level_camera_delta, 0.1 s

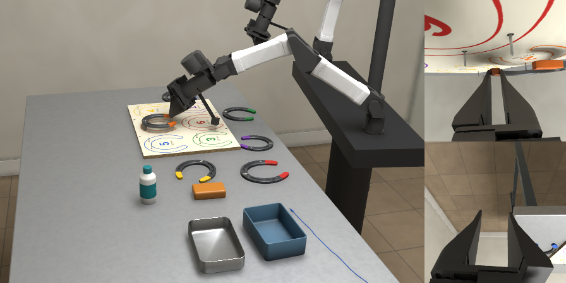R 213 677 2221, -37 93 -4, 10 0 -99, 36. L -114 739 1706, -76 59 27, -33 0 -94, 13. Camera 778, 1 44 90, 100 -2 0

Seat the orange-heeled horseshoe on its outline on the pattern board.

R500500500 L498501500500500501490
